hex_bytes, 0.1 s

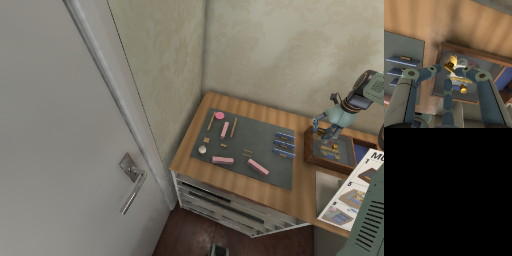R 547 610 411, 0 100 0, 81 0 -59, 30, tips 0 -24 147, 14 16 145, -20 12 146. Base. Camera 699, 0 82 57, 100 0 0

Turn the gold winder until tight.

8007EE7B78008007F0CC78007F47FE8108108007F4807800800800800
